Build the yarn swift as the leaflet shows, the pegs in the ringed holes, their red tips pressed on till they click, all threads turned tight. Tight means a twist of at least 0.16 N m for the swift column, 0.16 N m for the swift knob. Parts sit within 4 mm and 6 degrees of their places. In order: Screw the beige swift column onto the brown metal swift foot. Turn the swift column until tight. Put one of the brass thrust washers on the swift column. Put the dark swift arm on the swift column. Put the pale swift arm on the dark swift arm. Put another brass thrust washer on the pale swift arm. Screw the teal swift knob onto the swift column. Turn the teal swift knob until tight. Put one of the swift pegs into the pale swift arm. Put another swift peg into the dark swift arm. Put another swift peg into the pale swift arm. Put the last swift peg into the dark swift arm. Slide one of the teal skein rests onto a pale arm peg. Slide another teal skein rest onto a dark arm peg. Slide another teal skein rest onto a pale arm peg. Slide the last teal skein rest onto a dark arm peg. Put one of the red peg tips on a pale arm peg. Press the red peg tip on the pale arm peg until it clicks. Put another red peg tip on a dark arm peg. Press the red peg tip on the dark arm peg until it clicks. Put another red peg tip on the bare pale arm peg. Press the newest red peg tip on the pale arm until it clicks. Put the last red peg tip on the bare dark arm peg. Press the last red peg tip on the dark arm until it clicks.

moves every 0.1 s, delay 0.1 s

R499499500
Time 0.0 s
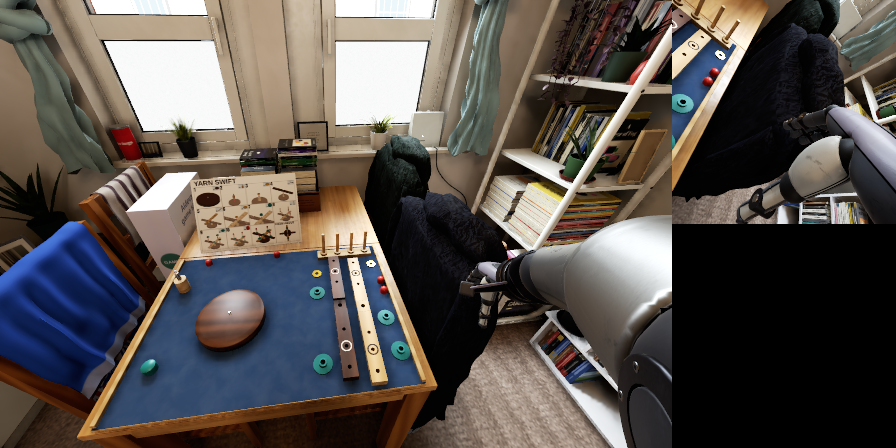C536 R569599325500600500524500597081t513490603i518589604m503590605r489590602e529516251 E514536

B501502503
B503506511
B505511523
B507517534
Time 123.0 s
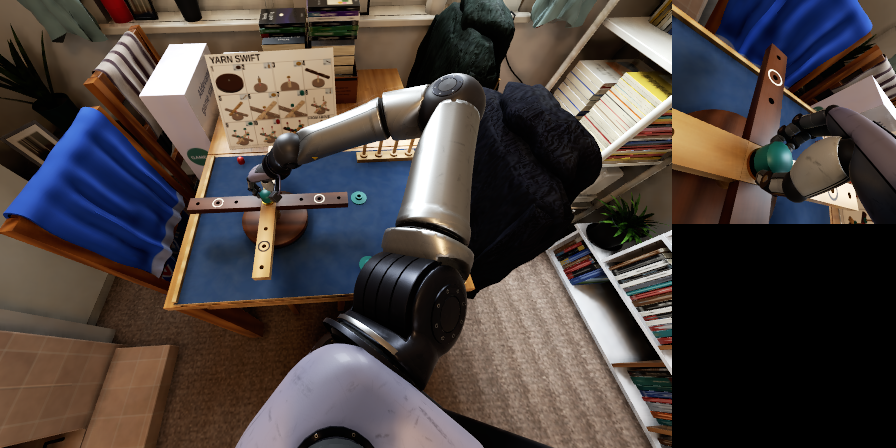C559 R454632351500600500407500536026t513519604i521557605m505558605r492537547e543557332 E448559

hold
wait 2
R500499499500502500500
R500500499500505500500
R500500499500510499500
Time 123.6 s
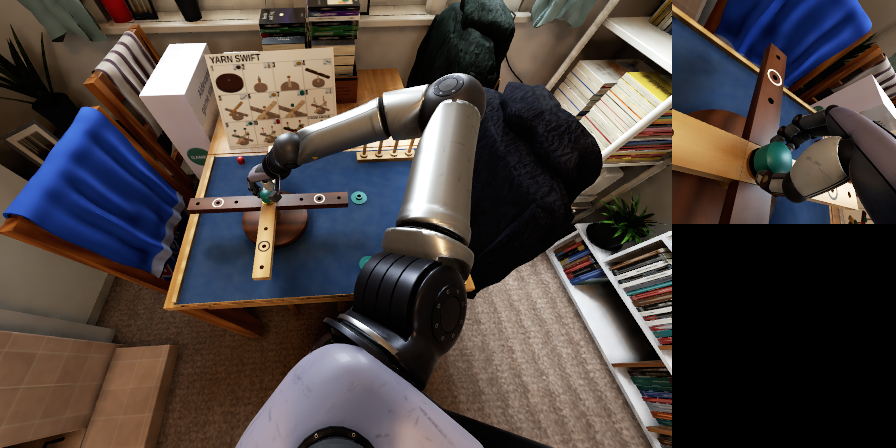C559 R455632351499600500408499538026t513519604i520557605m505558605r492537547e544557332 E448559

R500500499500517499500
R500500499500532499500e493504503
R500500499500547500500t502514497i499493498m500492498
R500500499500557500500
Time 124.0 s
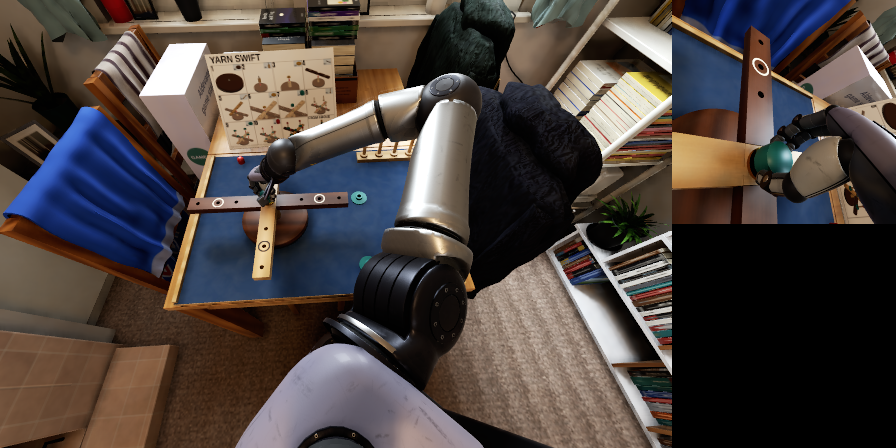C559 R455632351500600499427501568026t513519604i520557605m505558605r492537547e541557333 E448559

R500500499501561500500
R500500499501562500500
R500500499501563500500e445494502
R500500499500563500500
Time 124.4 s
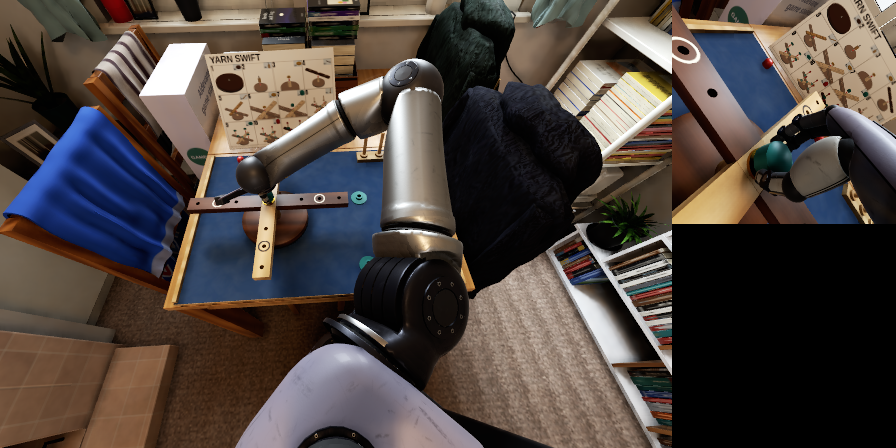C559 R455632351500600500505500600026t514519604i520557605m505557605r492537547e523553335 E448559

R500500499500563500500
R500500498500562500500
R500500498500562499500
R500500498500562499500
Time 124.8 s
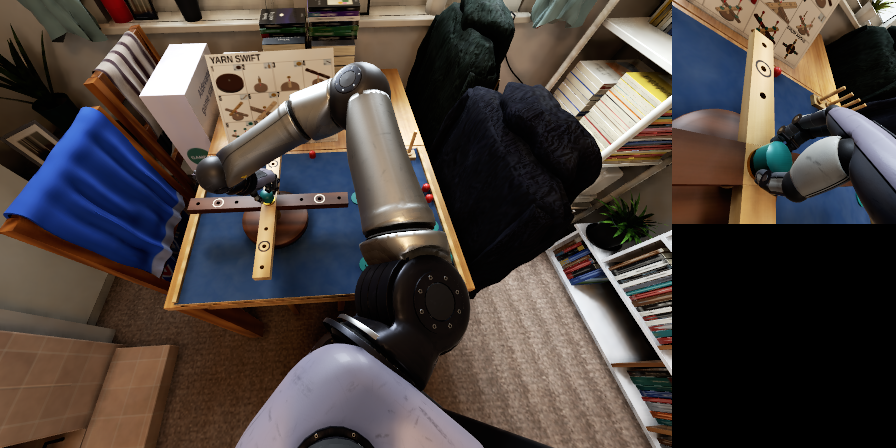C559 R455632351500600500568500574026t514519604i520557605m505557605r492537547e506555333 E448559

R500500498500562500500
R500500498500562500500
R499500498500562500500
R499500499500562500500t500514497m500493498
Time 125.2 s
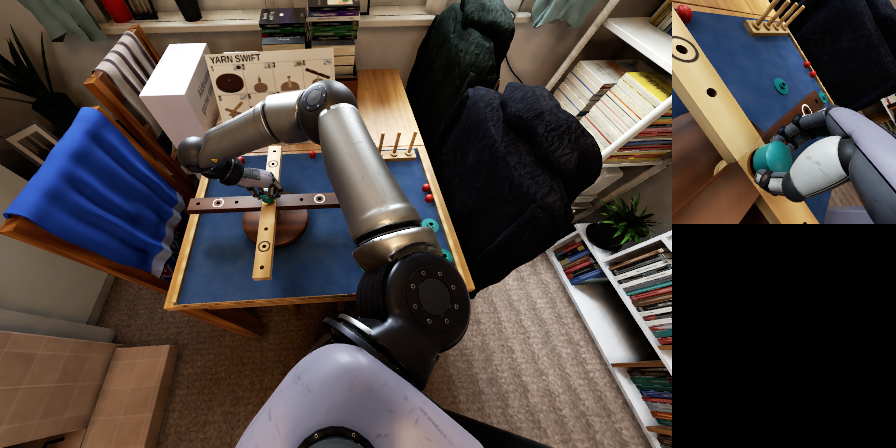C559 R455632351500600500600500504026t514519604i520557605m505557605r492537547e497560331 E448559

R499500499500562500500
R500500499500562500500
R500500499501562501500
R500500499501563501500
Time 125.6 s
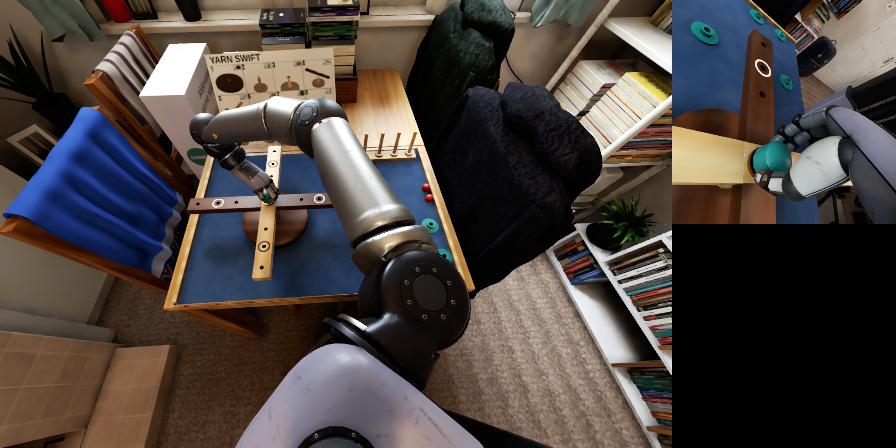C559 R455632351500600500567500426026t514519604i520557605m505557605r492537547e497566332 E448559

R500500499501563500500
R500500500500563500500e540506511
R500500500500562500500
R500500500500563501500
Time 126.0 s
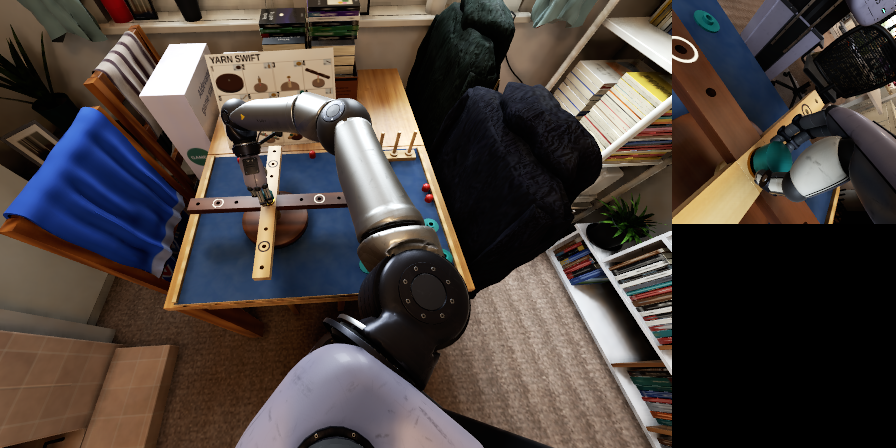C559 R455632351501600500504500400026t514519604i520557605m505557605r492537547e509568336 E448559

R500499500501562501500
R500499500500554501500
R500499500500542500500
R499499500500526500500
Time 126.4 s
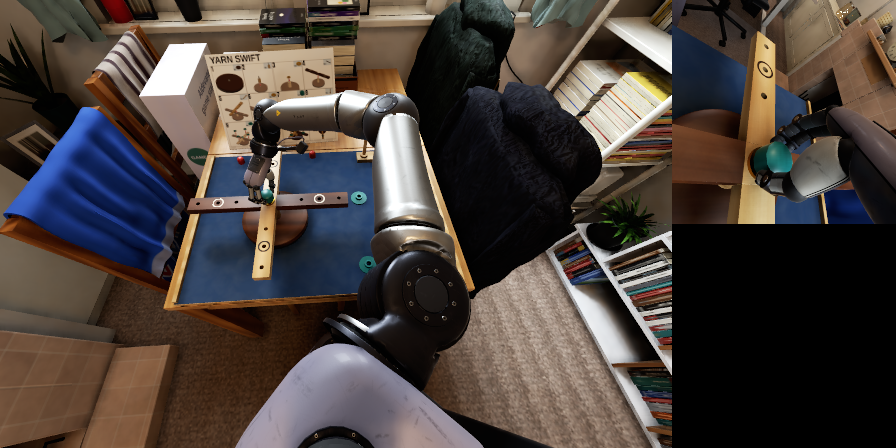C559 R455632351500600499440500420026t513519604i520557605m505557605r492537547e527566337 E448559

hold
hold
hold
Rt500512498i499495499m500494498
R500500499501497501500t500504499i500498499m500498499
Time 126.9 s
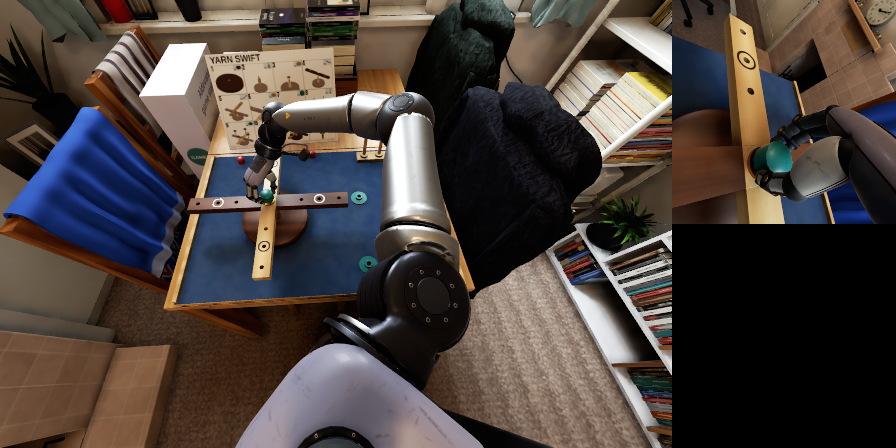C559 R455632351500600499432500427026t513519604i520557605m505557605r492537547e530566337 E448559

R500500499500493501500t500499500i500501500m500501500
R500500499500486500500t500498500i500502500m500502500
R500500500500469499500t500497500i500503500m500503500
R500499499501451499500t500496500i500504500m500504500
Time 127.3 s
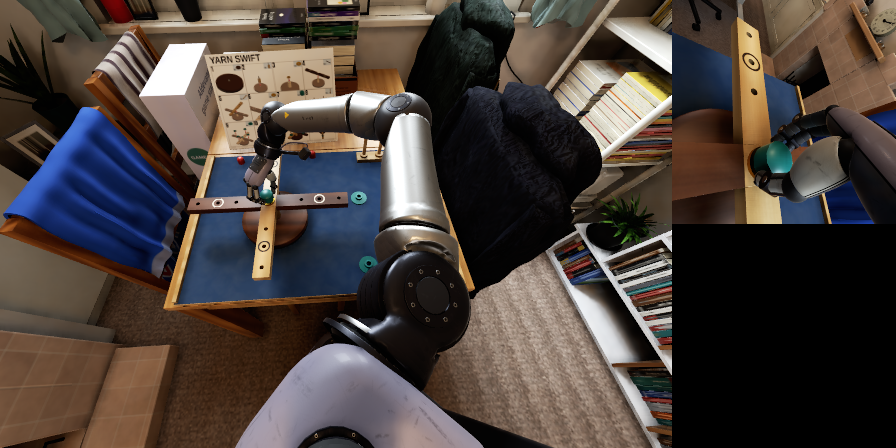C559 R455633351500600500446500416031t513517604i521560605m505560605r492537547e525566337 E448559

R499499499500439500500t499495500i500505500m500506500r500498503
R499499498500436500500t499497500r500499504
R499499498500435500500i499503500r500500505
R500499498500434500500r500499505
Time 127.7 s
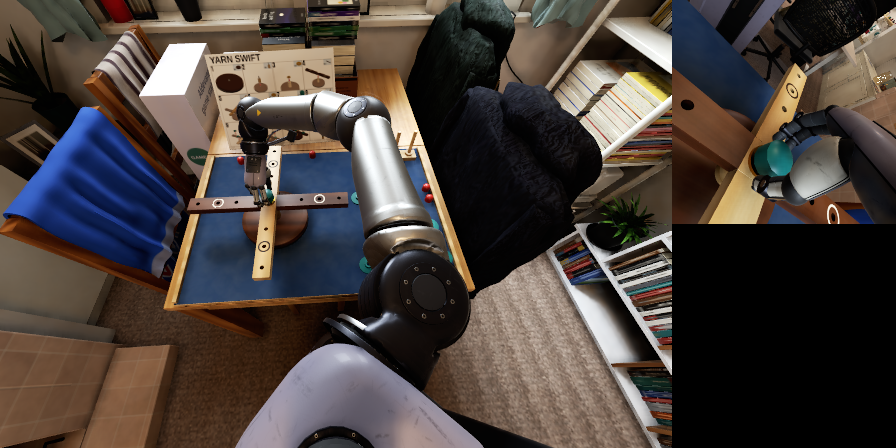C559 R455633351499600500511500401039t513513604i521564605m505565605r492535549e506568335 E448559

R500499499500434499500r500499504
R500499499501434499500r500499503
R500499499501434500500r500499502
R501498499501434500500
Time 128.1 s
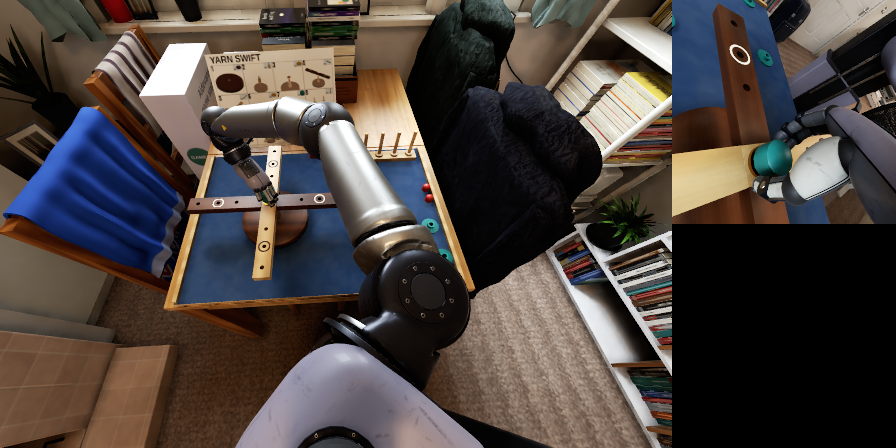C559 R455633351499600499581500441040t513513604i520565605m505566605r492534554e497566332 E448559

R501498499501435500500
R500499499501435500500
R500499499500435500500
R500499499500434500500
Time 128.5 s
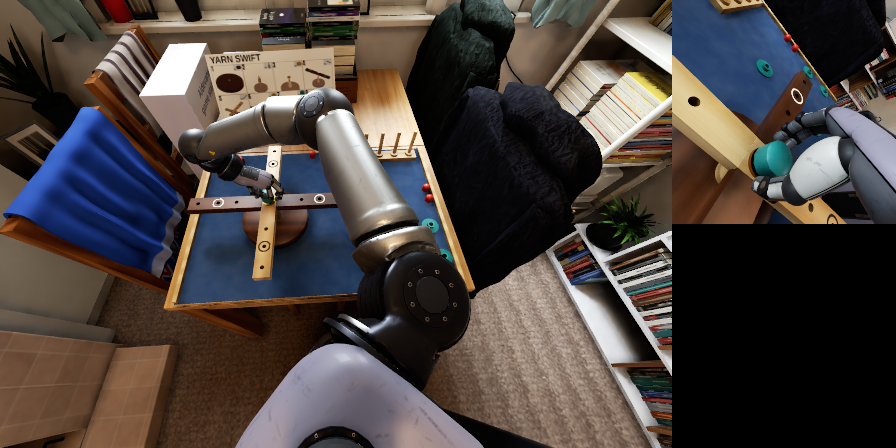C559 R455633351499600500598501520040t513513604i520565605m505566605r492534555e500559332 E448559

R500499498500435500500e531488506
R500499498501435500500
R500499498501435500500
R500499498500435500500
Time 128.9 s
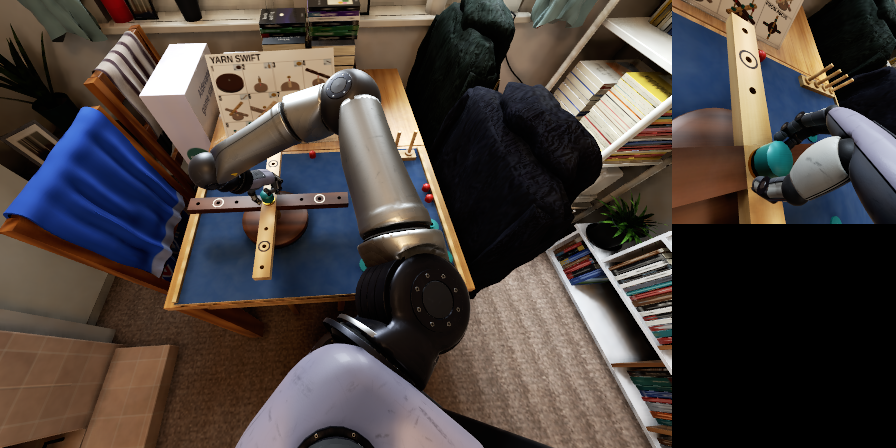C559 R455632351500600500542500591040t513513604i520565605m505566605r492534555e513555334 E448559

R500499498500435500500
R500499499500435500500
R500499499500434500500e560514497
R500499499501436500500
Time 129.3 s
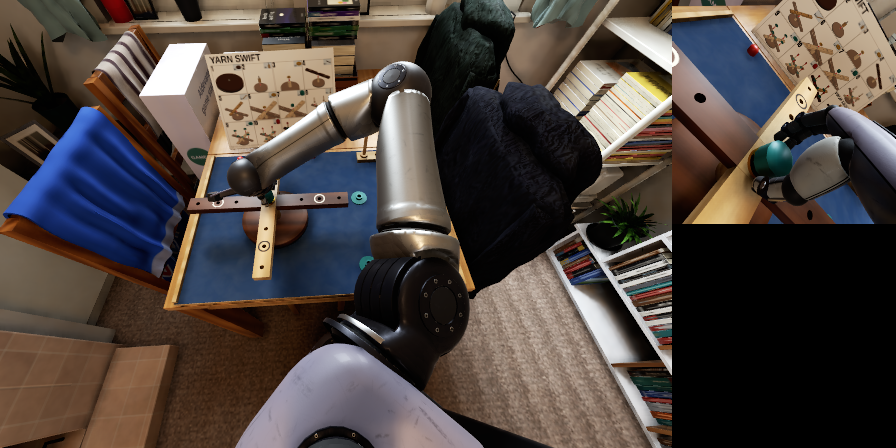C559 R455632351500600499472501596040t513513604i520565605m505566605r492534555e532556335 E448559

R500499499501446501500
R500499500500459501500
R499499500500476501500
hold
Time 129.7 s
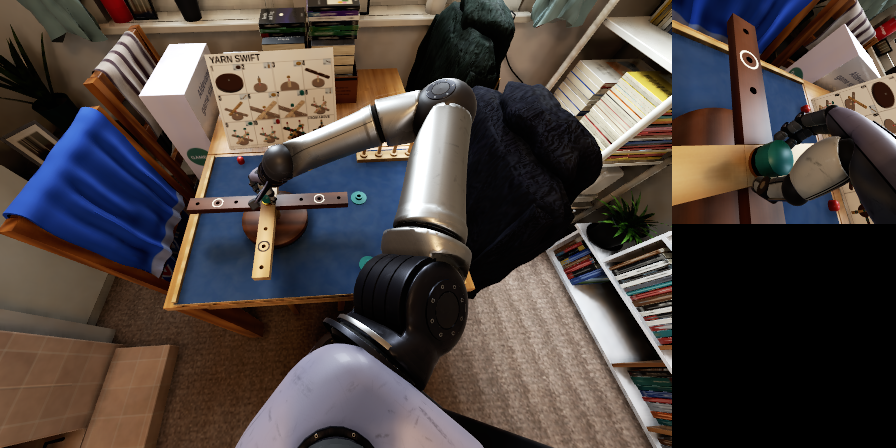C559 R455632351500600500420500560040t513513604i520565605m505566605r492534555e543559333 E448559

hold
hold
hold
R500500500t500505500i500496500m500495500
R500500500500502500500
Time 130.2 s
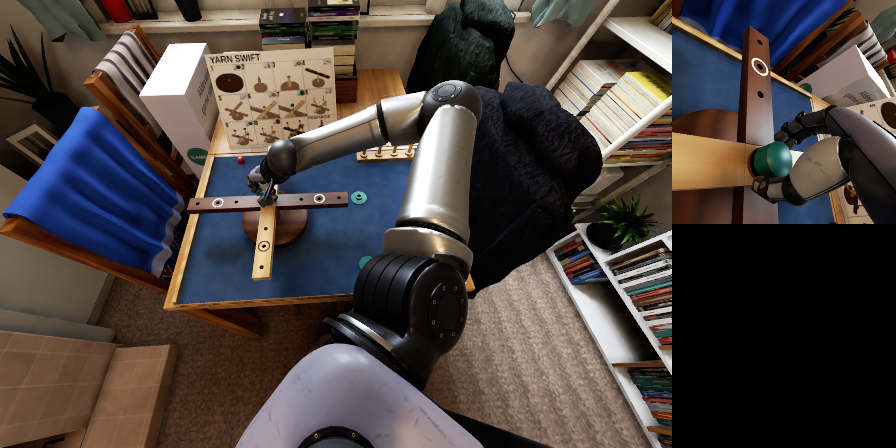C559 R455632351500600500417500556039t513513604i520565605m505565605r492534555e544559333 E448559

R500500500500504500500t500505500i500496500m500495500
R500500500500505500500t500504500i500496500m500495500
R500500500500508500500t500504500i500496500m501495500
R500499499500514500500t500499500i500496500m501495500
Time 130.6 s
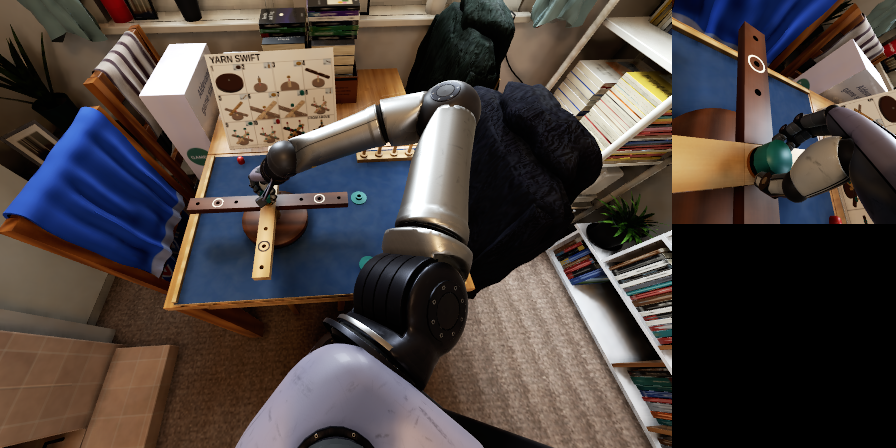C559 R455632351499600499422500563029t513517605i520559605m505559606r492534555e543559333 E448559

R500500499500531499500t500501500i500501501m500499500
R500500499500549499500t501507499i500499500m500497499e467490506
R500500499500560500500t501513498i499496499m499494498r500500498
R499499499501564500500t501515496i499493498m500492497
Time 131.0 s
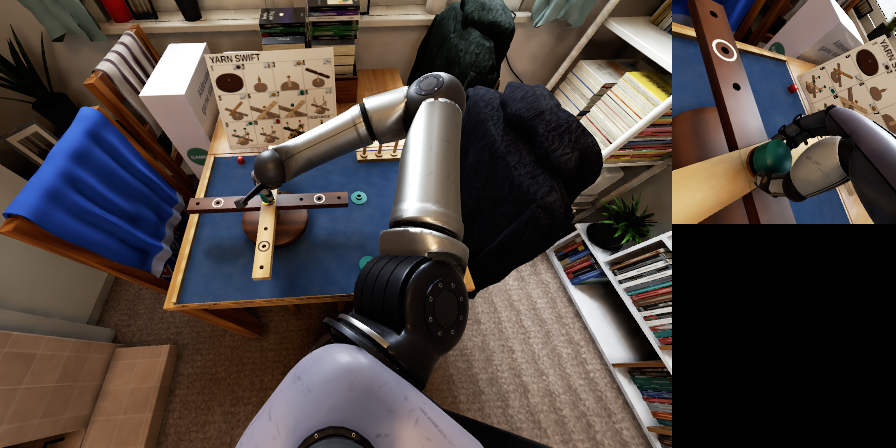C559 R455633351500600499461501592027t512519604i520559605m505558606r492534555e533556335 E448559

R498498499501565500500r500500497
R498498499501566499500t503515496i499493498m500493497e443499499
R498498500501566500500r500500498
R498498500500566500500t505515497m499493498r500500498
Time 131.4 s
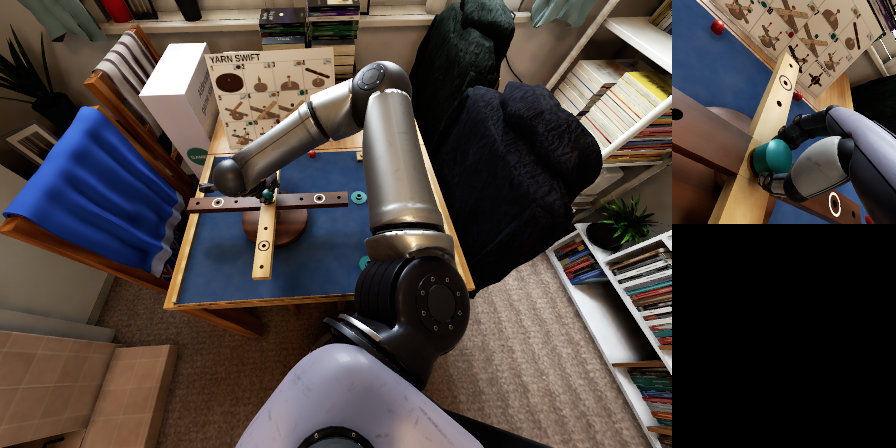C559 R455633351500600500541500591025t510519604i520558605m505556605r492534552e513555335 E448559

R498498500500565500500r500500498
R499498500500565500500
R499498500500566500500t506516496i500495499m500494498r500500498
R499498500500566500500
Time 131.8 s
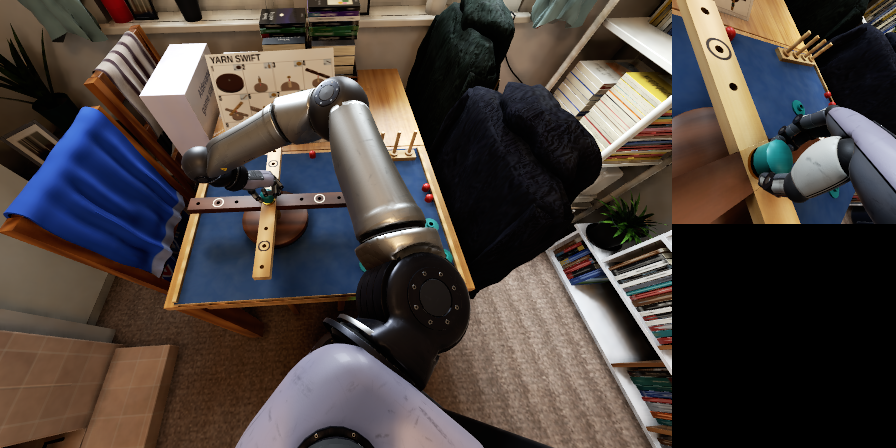C559 R455633351500600500595500532025t510519604i520558605m505556605r492534550e500559333 E448559

R499498501500566500500
R499498501500566500500t507515497i499494499r500501499
R500498501500566500500
R500498501500566501500
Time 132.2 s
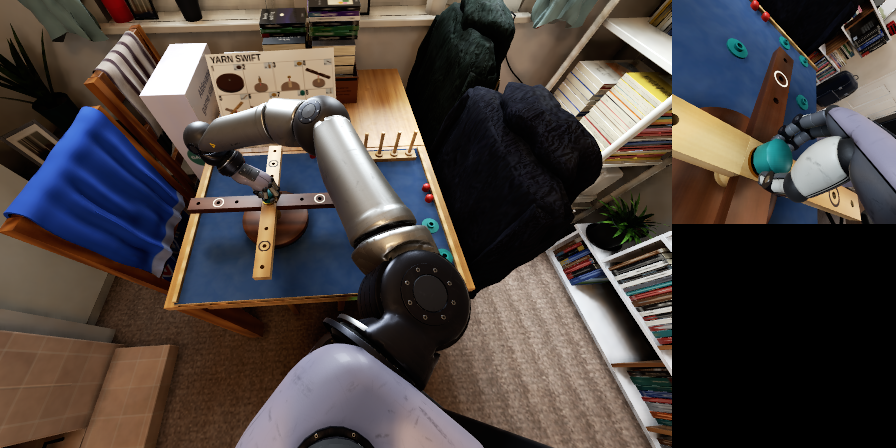C559 R455633351500600500588500452025t511520604i520559605m505556605r492534548e496566332 E448559

R501498502500566501500
R502498502500566501500i499492498r500501499
R502498501500566500500
R502498501500566500500
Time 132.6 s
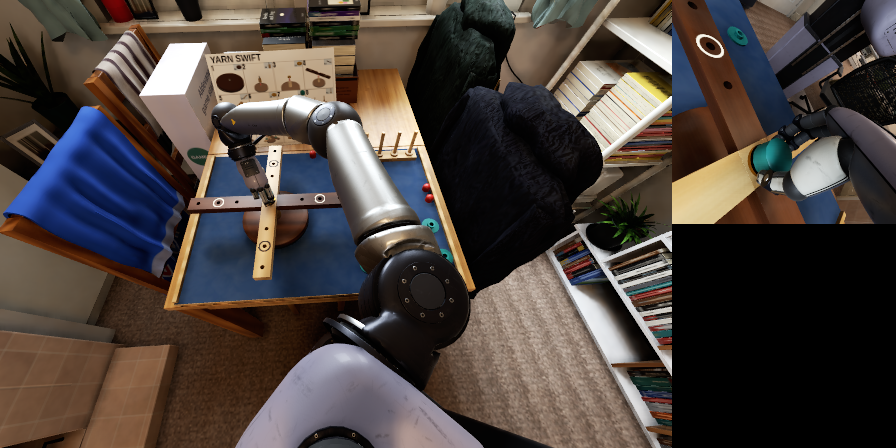C559 R455633351500600500525500403025t512520604i520559605m505556605r492535547e505568335 E448559

R502498501500566501500
R502498500500564501500
R502497500499555501500
R502497499499543501500
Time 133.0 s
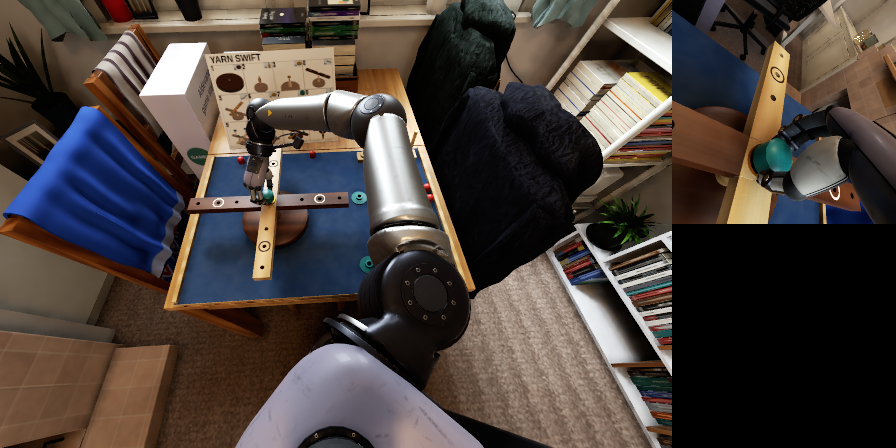C559 R455633351501600500450501413025t512520604i520559605m505556605r492536547e524566337 E448559

R502497499500526501500
R502497498500512501500
hold
R502498498500501501500
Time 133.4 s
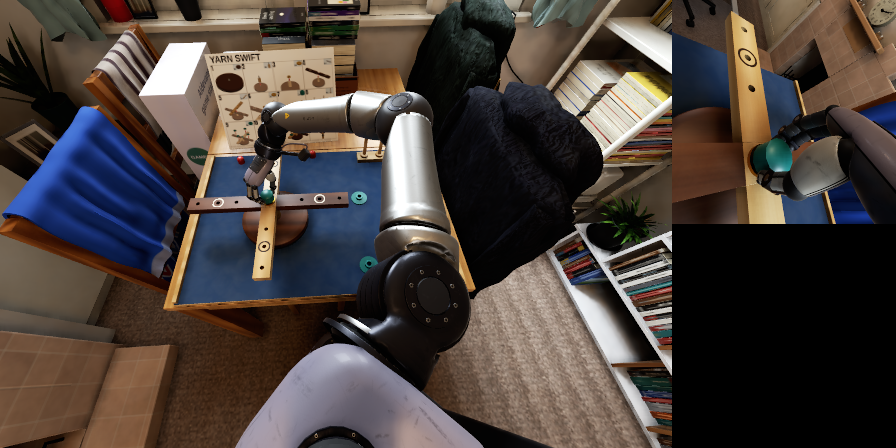C559 R455633351501600499432500427025t512520604i520559605m505557605r492536547e530566336 E448559

hold
R501498498500500500500
hold
hold
